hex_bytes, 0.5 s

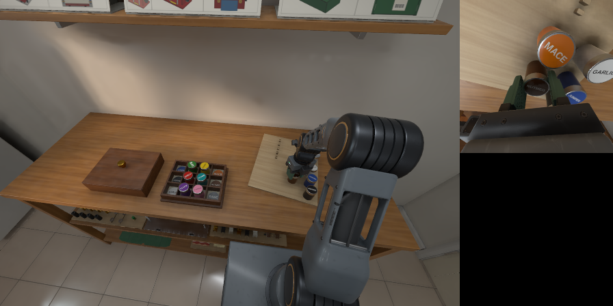R 287 627 434, 0 100 0, 98 0 22, 41. Base. Camera 1569, 0 75 66, 100 0 0

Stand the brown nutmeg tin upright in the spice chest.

8187556958008037BAAD7800800800
